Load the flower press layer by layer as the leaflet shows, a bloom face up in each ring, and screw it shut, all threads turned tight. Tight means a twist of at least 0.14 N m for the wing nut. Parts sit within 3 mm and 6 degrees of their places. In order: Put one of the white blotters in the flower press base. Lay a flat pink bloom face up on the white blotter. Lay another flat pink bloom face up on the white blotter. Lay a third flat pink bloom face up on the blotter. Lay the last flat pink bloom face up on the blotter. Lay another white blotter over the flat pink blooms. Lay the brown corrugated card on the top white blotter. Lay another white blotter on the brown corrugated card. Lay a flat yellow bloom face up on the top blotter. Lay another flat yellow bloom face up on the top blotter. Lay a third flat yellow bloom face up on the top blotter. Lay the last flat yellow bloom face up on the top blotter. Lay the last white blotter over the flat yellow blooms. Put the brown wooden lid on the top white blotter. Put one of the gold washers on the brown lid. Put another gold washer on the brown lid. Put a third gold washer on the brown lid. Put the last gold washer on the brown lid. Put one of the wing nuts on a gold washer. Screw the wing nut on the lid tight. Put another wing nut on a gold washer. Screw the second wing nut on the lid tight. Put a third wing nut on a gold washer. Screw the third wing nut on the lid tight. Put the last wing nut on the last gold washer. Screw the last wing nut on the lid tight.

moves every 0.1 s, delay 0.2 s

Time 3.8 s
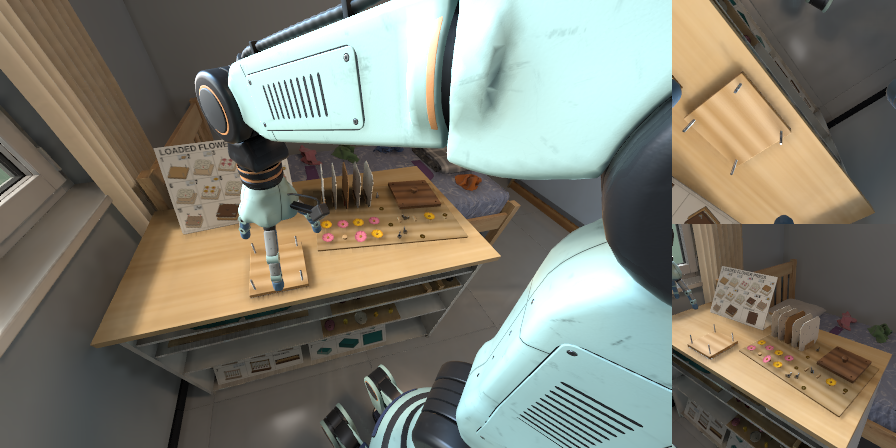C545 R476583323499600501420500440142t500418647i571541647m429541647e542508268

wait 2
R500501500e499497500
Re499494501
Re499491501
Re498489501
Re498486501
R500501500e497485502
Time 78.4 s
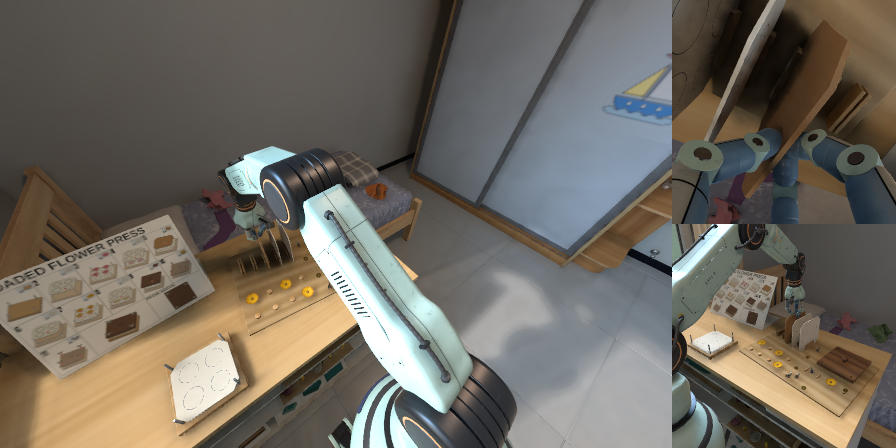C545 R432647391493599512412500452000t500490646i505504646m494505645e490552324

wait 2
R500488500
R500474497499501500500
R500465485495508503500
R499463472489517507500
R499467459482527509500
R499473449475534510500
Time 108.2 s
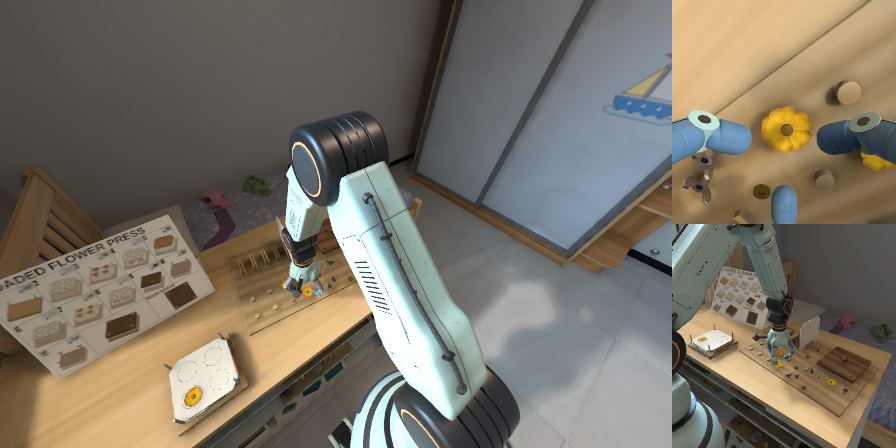C545 R478675355500600500420500560048t500469632i527516633m472516632e503537320

R499519499
R500515500
R500508500
hold
hold
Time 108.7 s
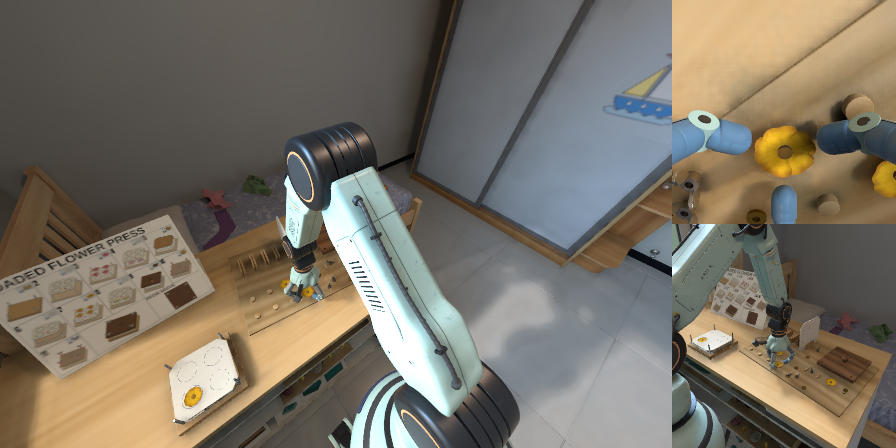C545 R477682355500600500420500560048t500469632i527516633m472516632e500542324

R500500500t500504500i496498500m504497500
hold
Ri496498500
Rt500506500i496498500m504498500
Ri496498500m504498500
Ri496498500m504498500
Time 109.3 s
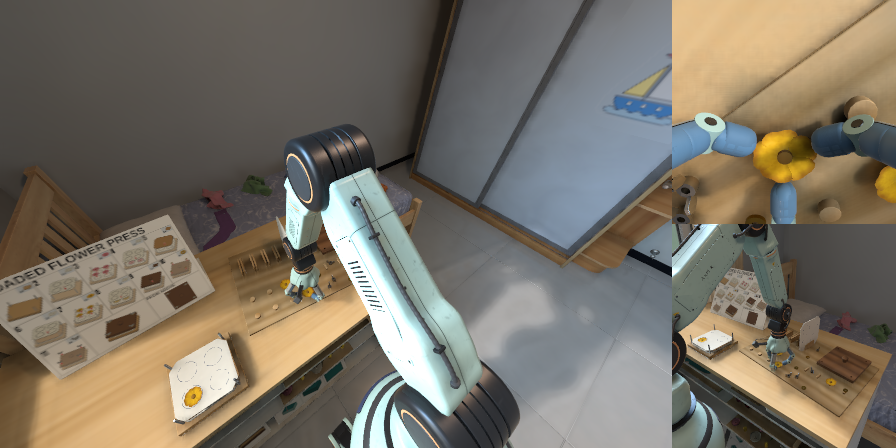C545 R477683355500600500420500560040t500472633i524514632m476514632e500543324

Rt500500499i498498499m502499499
Rt500501498i495497497m504498497
hold
Rm504498498
Ri497499498
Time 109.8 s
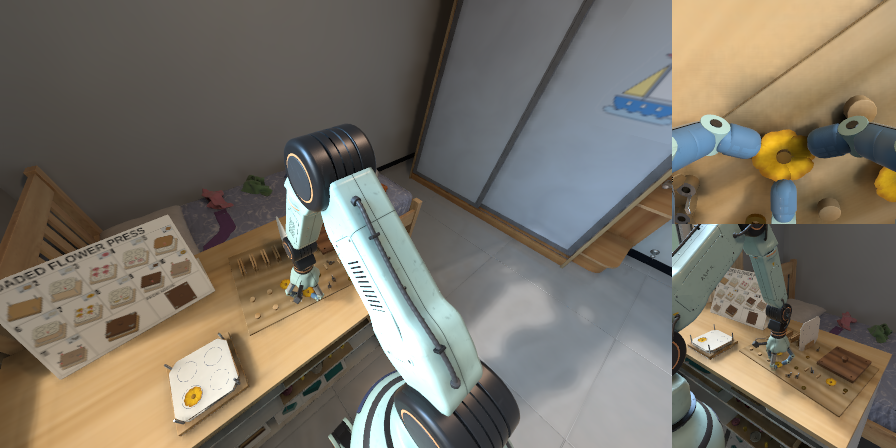C545 R477682355500600500420500560035t500475632i522512633m478513632e500542324

hold
hold
R498489499i497499499
R494479495
R481478483500496500500t500503499i496498499
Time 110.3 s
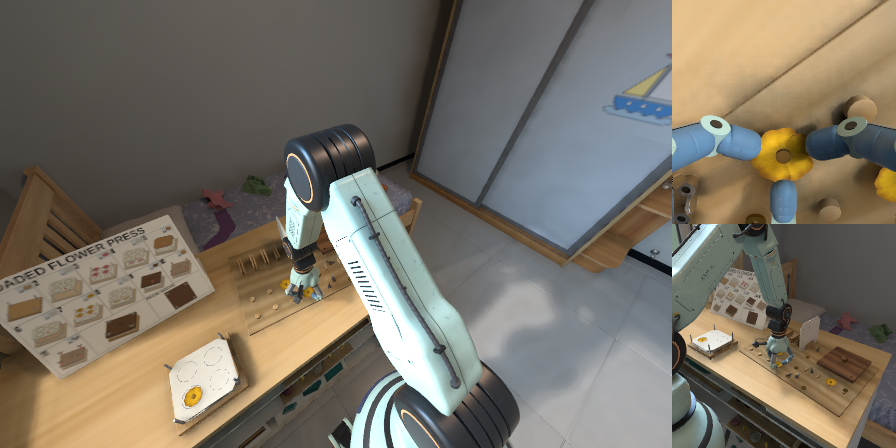C545 R477682355500600500420500560034t500475632i521512631m478512631e500542324

R466483472500493500500
R457485465500491500500
R455485463500490500500m504498499
R455486462500490500500
R454488462499490500500
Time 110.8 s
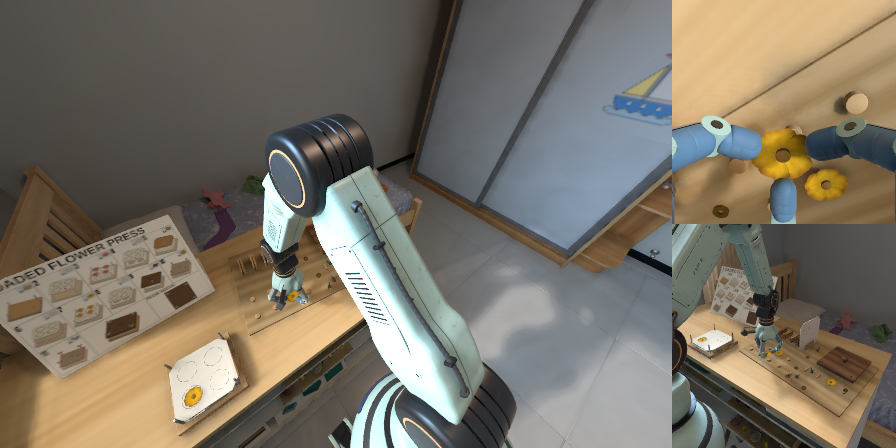C545 R464672344500600500415500552033t500476632i521512632m478512632e497536313

R454491463499490500500
R454493462499490500500
R453496461499490501500
R454498461500491501500
R453500461500490501500
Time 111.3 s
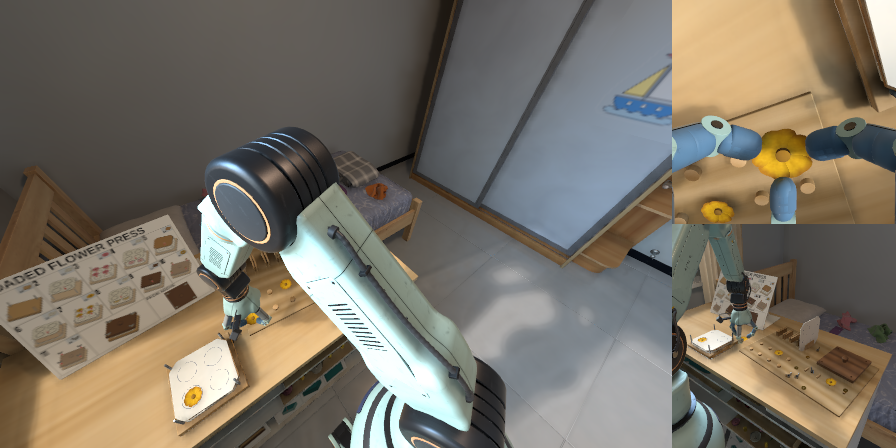C545 R438666322501600500406500535033t500476632i521512632m478512632e486535299

R454503462499490500500
R456504464499491500500
R461503468500492501500
R469502475500493501500
R479502483499495501500
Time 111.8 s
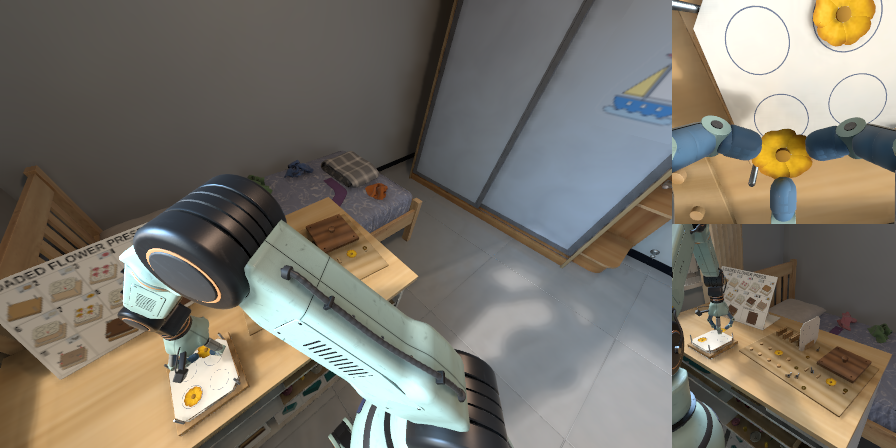C545 R413666301501600500402501517033t500476632i521512632m478512632e473543289

R490501491
hold
R500500500
hold
R500502500
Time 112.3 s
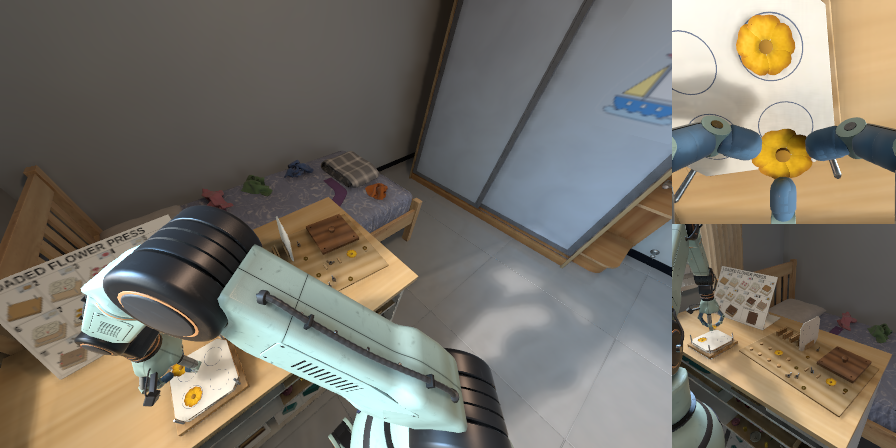C545 R403667293500600500400500510033t500476632i521512632m478512632e468548284

R500511500
R500521500
R500523500t500502500i497497499m504497497
R500519500i498498499m503498498
R500511500t500501500i499499500m501499500
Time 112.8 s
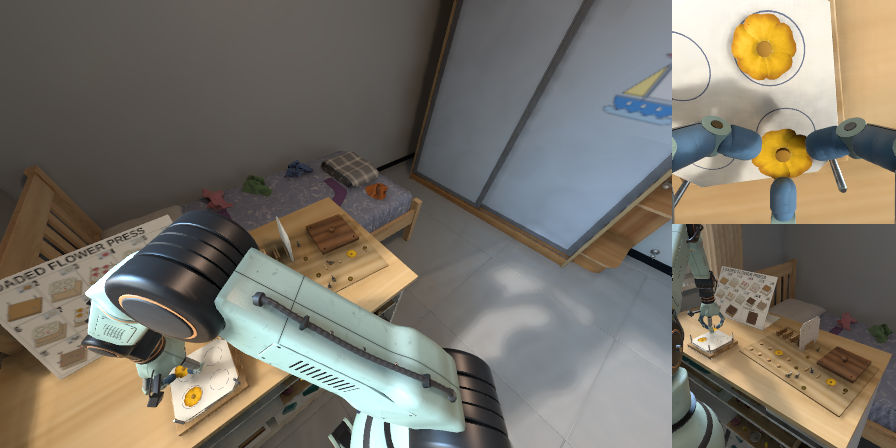C545 R403672293500600500400500510033t500476632i521512632m478512632e466551285

Rt500499499i501501500m499501500
Rt500497499i503502500m497502500
Rt500495499i505503500m495503500
Rt500494500i506504500m495504500
hold
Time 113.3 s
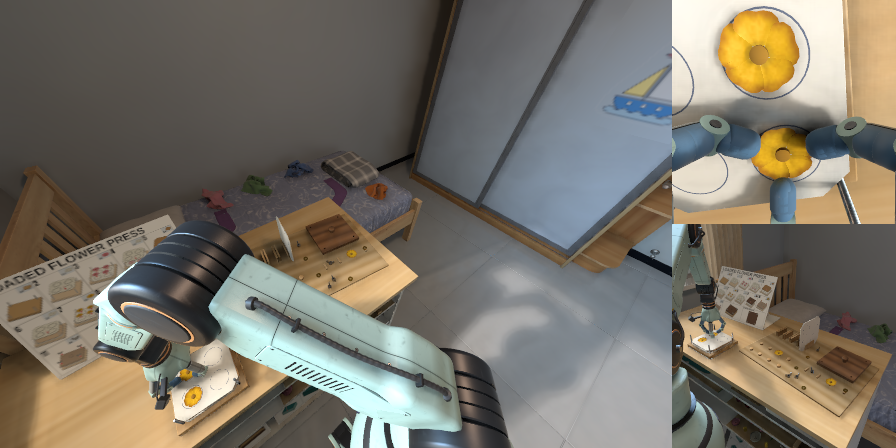C545 R403677293500600500400500510035t500474632i522512632m478512632e464554285

Rt500498501
hold
hold
R501489501
R504479505
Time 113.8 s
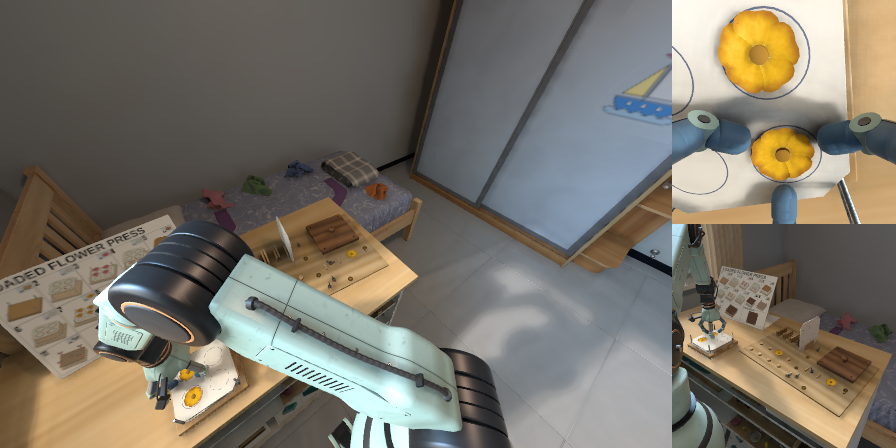C545 R403677293500600500400500510048t500468633i528516632m473516632e464554285

R514481518
R525487532
R532489541500499500500
R535490544
R535492545
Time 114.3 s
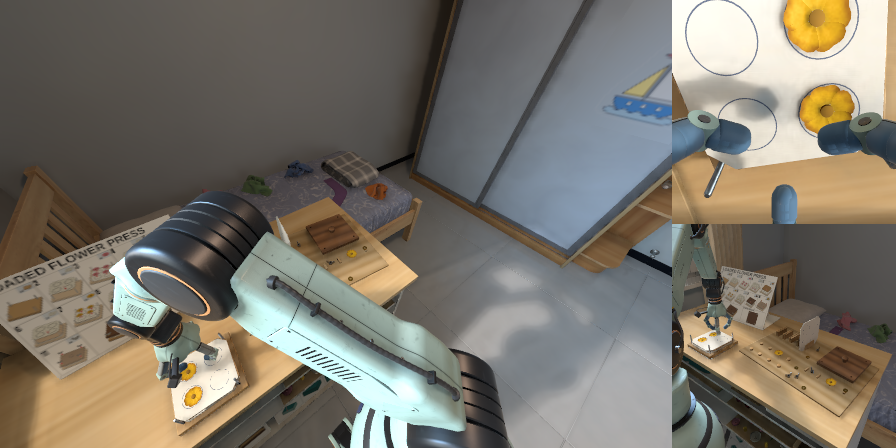C545 R411669303499600500400499510048t500468633i528516632m473516632e470547289

R535494545
R534496545500499499500
R535499546
R535502545
R535505545
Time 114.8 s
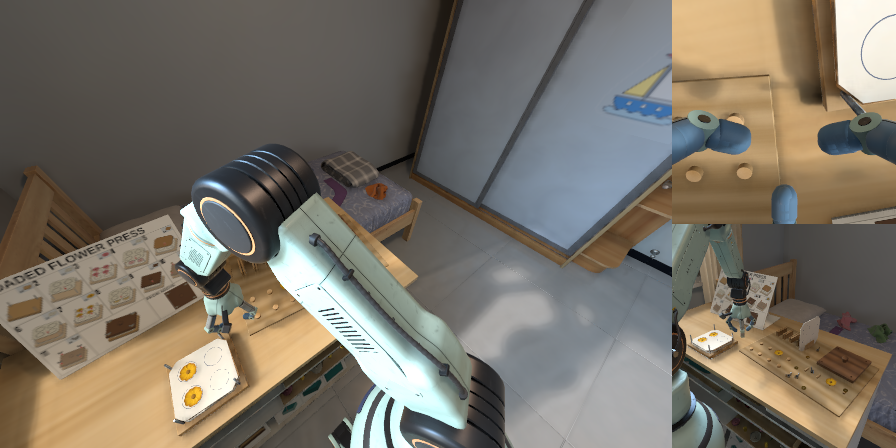C545 R430665328499600499400499508048t500468633i528516632m473516632e482540301

R534507544501499500500
R534508543
R532509540
R527510536
R518512524
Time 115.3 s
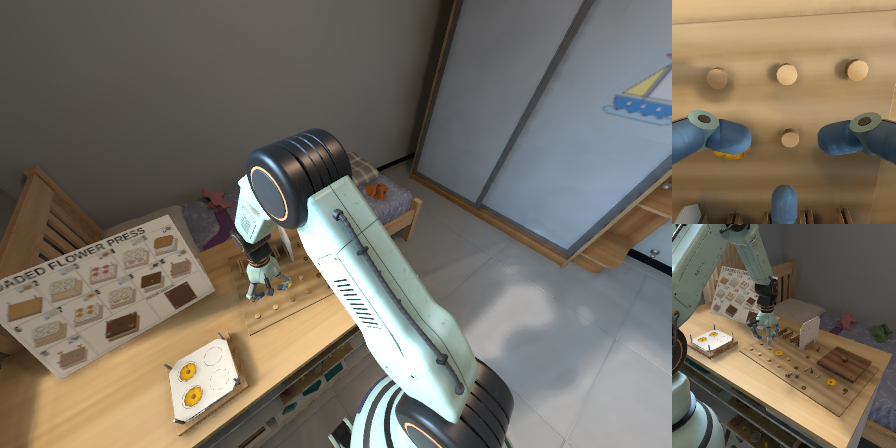C545 R451669355499600499400499507048t500468633i528516632m473516632e493541316

R509514511500499499500
R503510504
R501504501
hold
hold
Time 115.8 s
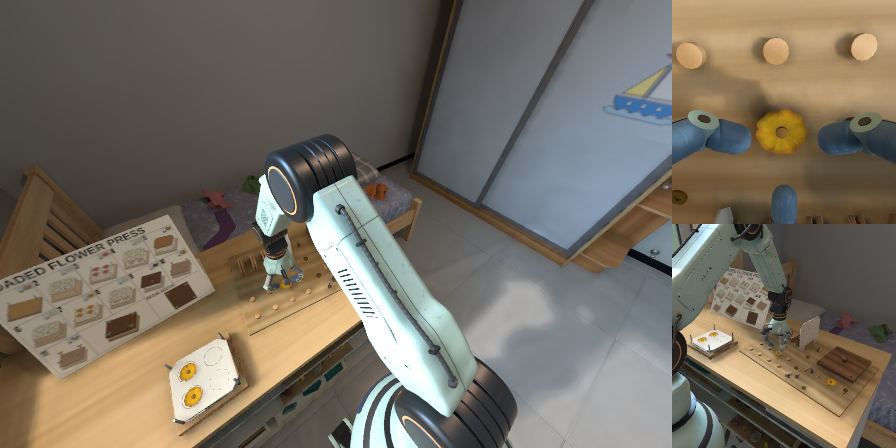C545 R457675362500600499400500506048t500468633i528516632m473516632e494545321

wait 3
R499499500
hold
R500500500
hold
hold
R501509501
R501518502
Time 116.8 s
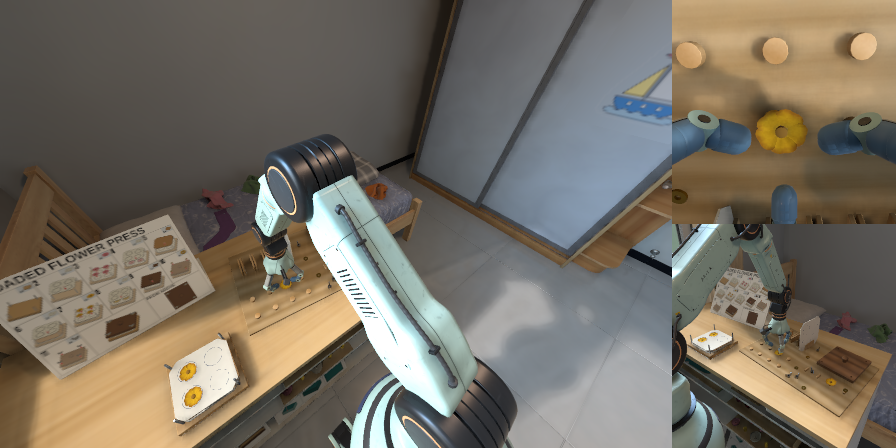C545 R457674362500600500400500506048t500468633i528516632m473516632e494545321

R501519502
R501515500
R500509500
hold
hold
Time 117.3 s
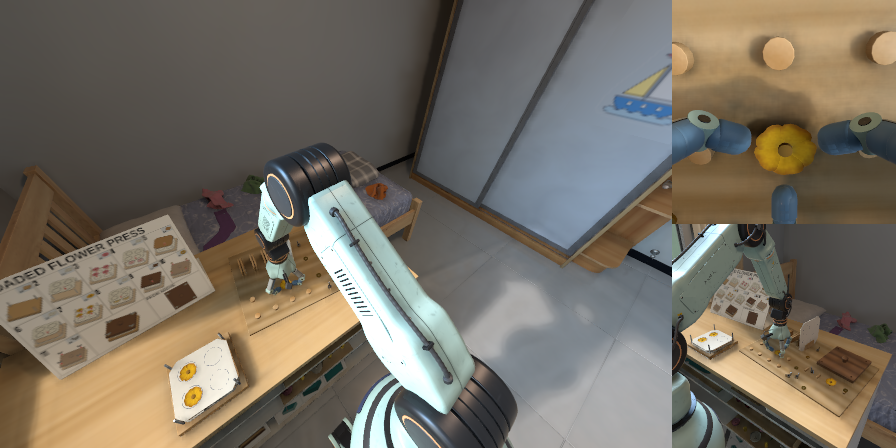C545 R457682362500600499400500506048t500468633i528516632m473516632e492550324

Rt500504500i496497500m504497500
hold
hold
Rt500506500i496498501m504498501
Rt500506500i496498501m504498501
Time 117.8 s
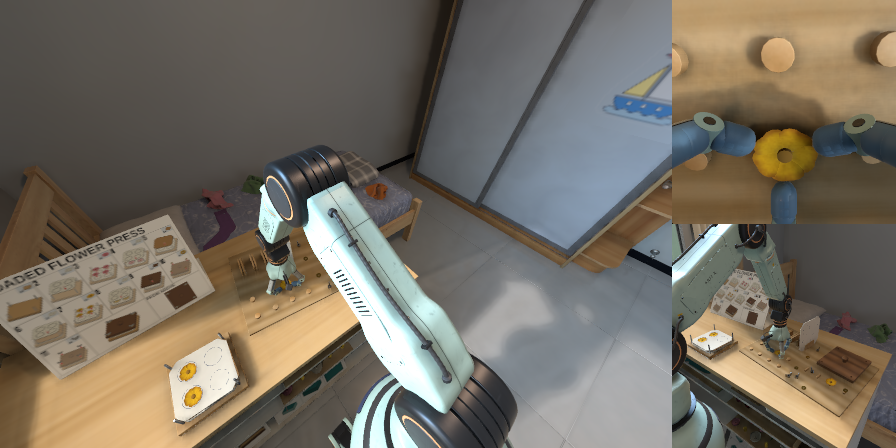C545 R457683363500600500400500506040t500472633i525514632m476514632e491551324

Rt500502500i496498500m504498500
Rt500500499i497499498m502499498
Rt500502497i495497496m505497496
Rt500503498
Ri496498498m504498498
hold
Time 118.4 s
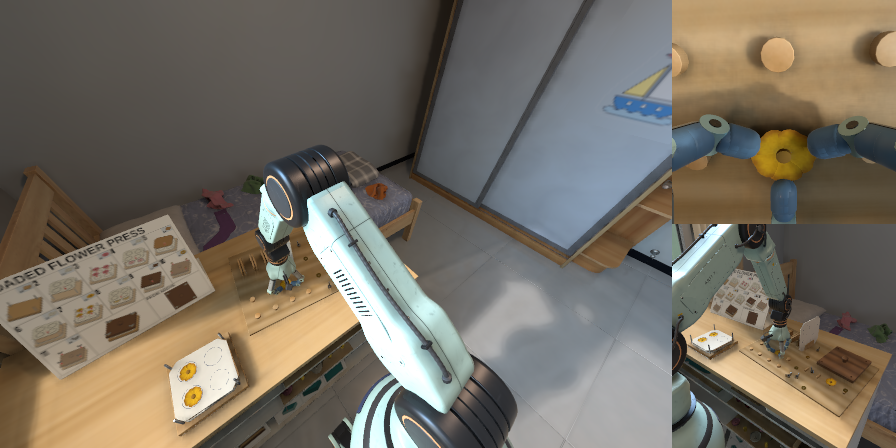C545 R457682363500600500400500506033t500475632i521512631m479512631e492550324

Rt500501500
hold
R500499499
R499490498
R497481494
R491483478500496500500
R484488461500491500500
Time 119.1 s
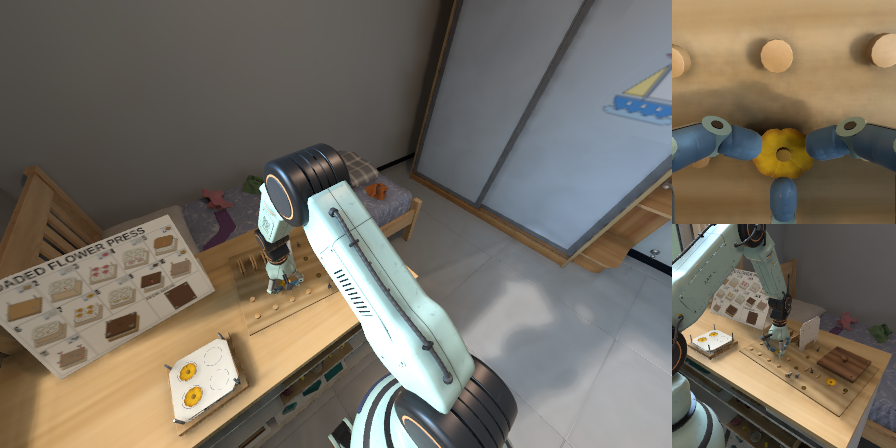C545 R457680362500600500400500506032t500476632i521512632m479512631e492549323

R479492451500489500500
R478493448500488500500
R477493447500487500500
R477493446499487500500
R478493446499487500500
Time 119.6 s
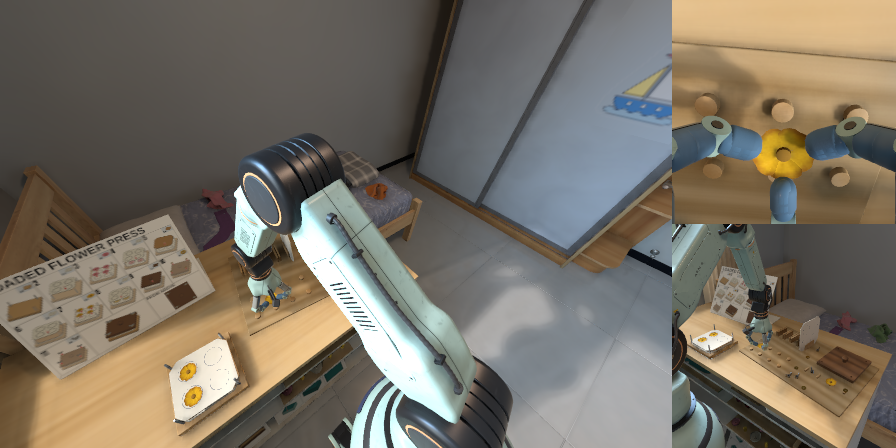C545 R448674341500600501400500490032t500476632i521512632m479511631e488541311

R478493447499487500500
R477493446499487500500
R478493448499488500500
R479493451499488500500
R481494457500489500500
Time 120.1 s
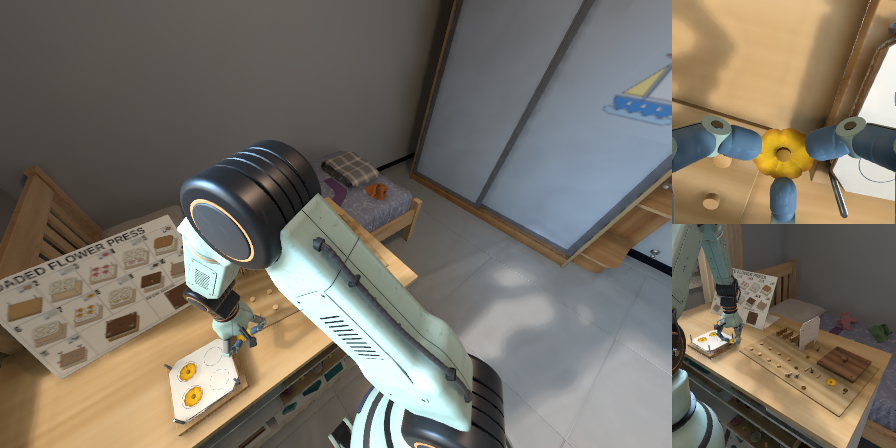C545 R435670312500600500406500466032t500476632i521512632m479511631e482536295

R485496467500492500500
R490497477499495500500
R495499488
hold
R500500500
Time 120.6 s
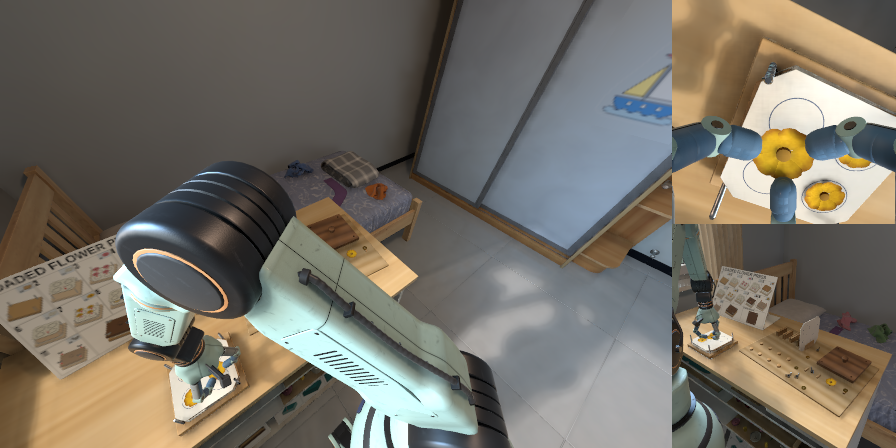C545 R426667290500600501413501450032t500476632i521512632m479511631e479536284

hold
R500502500
R500512500
R499522501
R499524501
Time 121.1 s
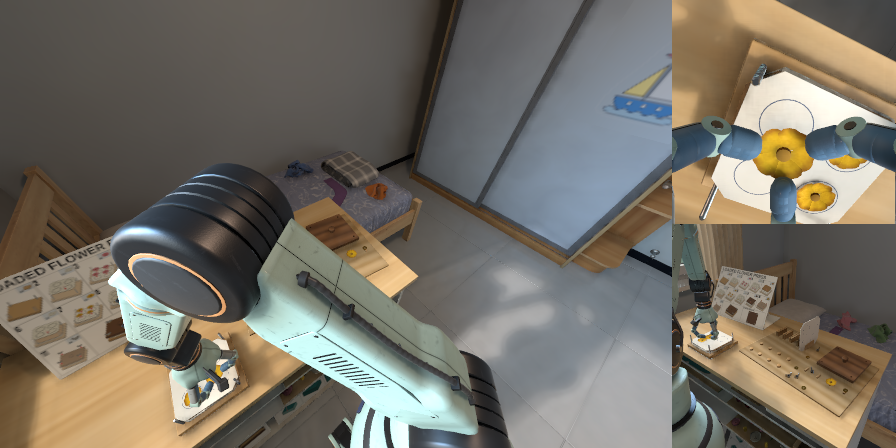C545 R426667289500600500413500450032t500476632i521512632m479511631e478536284

R500520500i498499499m502499499
R500511500i499500500m501500500
Rt500499500i501501500m499501500
Rt500496500i503502500m497502500
R501500500t500494501i505503500m495503500
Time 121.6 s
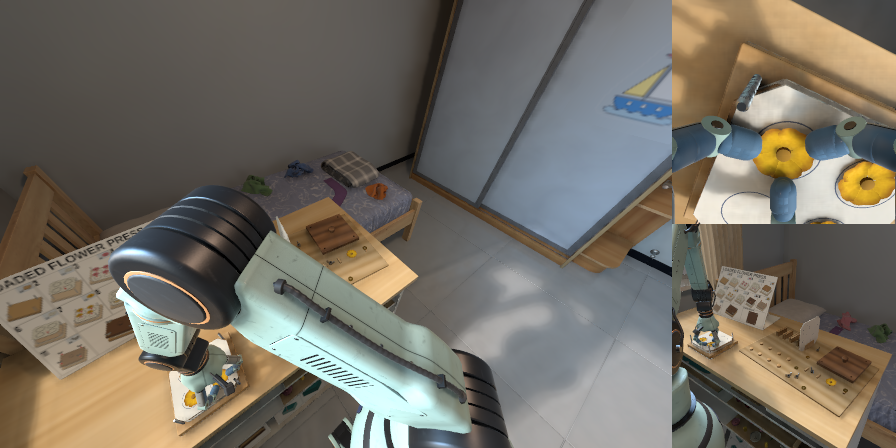C545 R426677289500600500413500450032t500476632i521512632m479512631e473542285

Rt500494500i505503500m495503500
Rt500496500i504502501m496502501
hold
Rm499501501
hold
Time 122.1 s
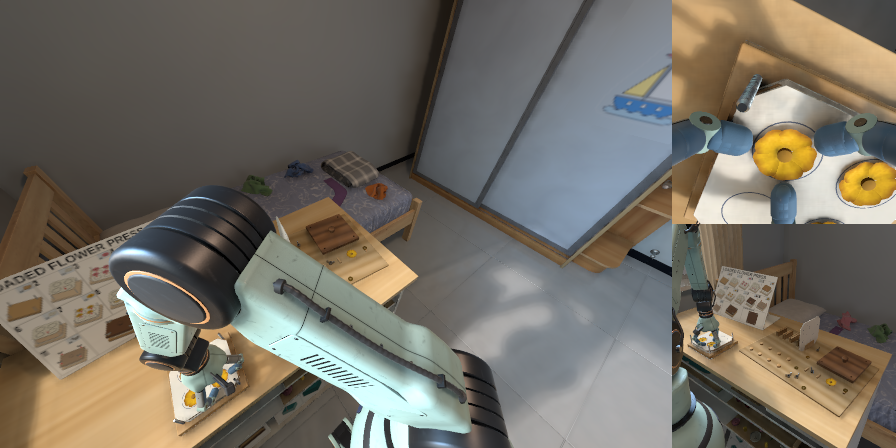C545 R426677290500600500413500450045t500469632i526515632m474515632e473542285

Ri500501500
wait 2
R500489500
R502478503500499500500
R512476515
R524480528500498500500
R532490538500496500500
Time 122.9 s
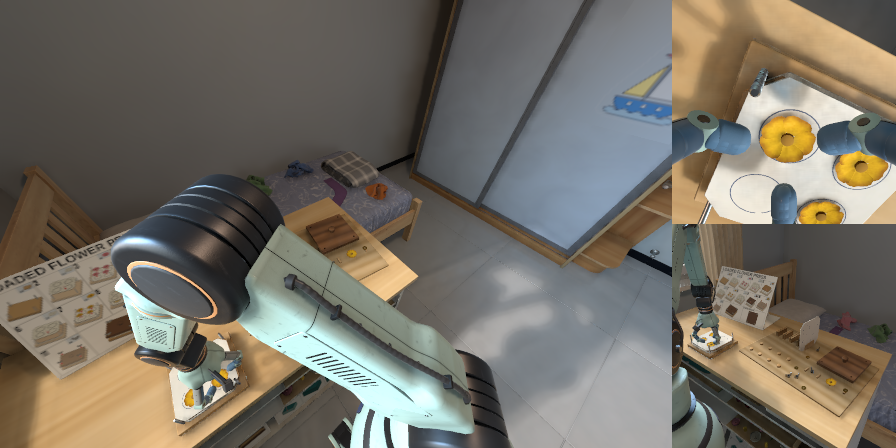C545 R427671291500600500414500449047t500468632i527516633m473516633e476539285

R536498543500494500500
R538501544500494500500
R539501545500494499500
R539502545500493499500
R537502544500494500500
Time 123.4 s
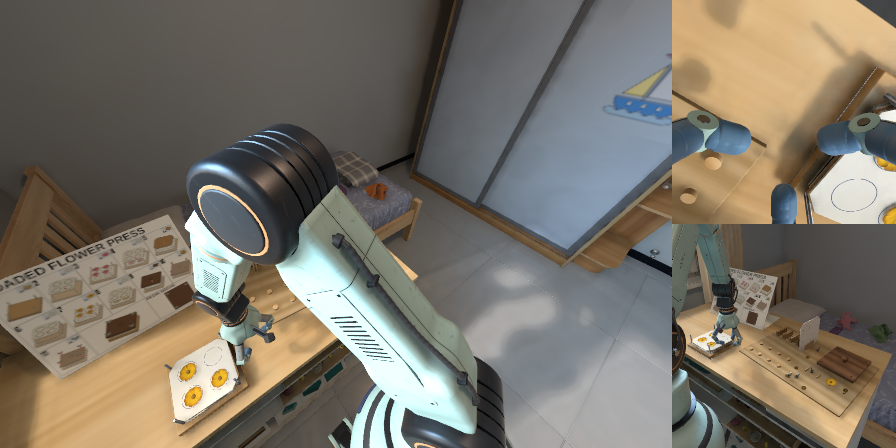C545 R446668313499600500419499442047t500468632i527516633m473516633e487532295

R538502545501494500500
R538501544501494499500
R538501544501494499500
R537502544501494500500
R538502545501494500500
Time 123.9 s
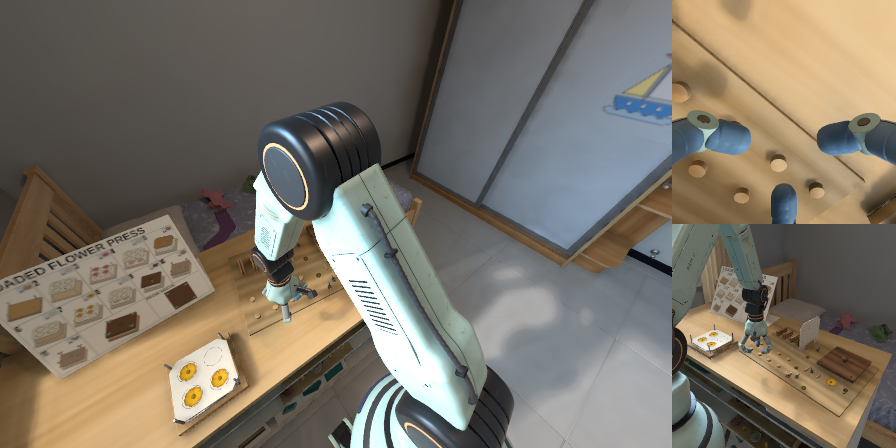C545 R467668338500600499426499432047t500468632i527516633m473516633e498531308

R538502545500494499500
R538502545500494499500
R537502545501494500500
R538502546501494500500
R538502545501494499500
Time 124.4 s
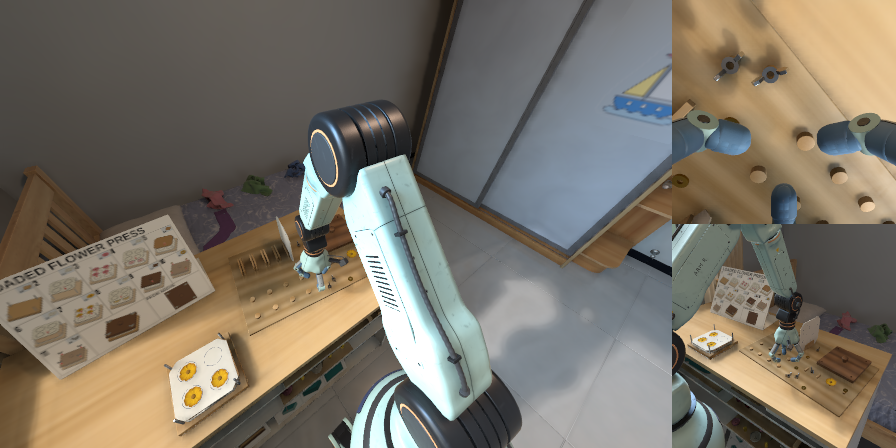C545 R488669363499600499435499424047t500468632i527516633m473516633e509534320

R539502545501493499500
R537502544501494500500
R535502543501495500500
R532503537500495500500
R521508525500496499500
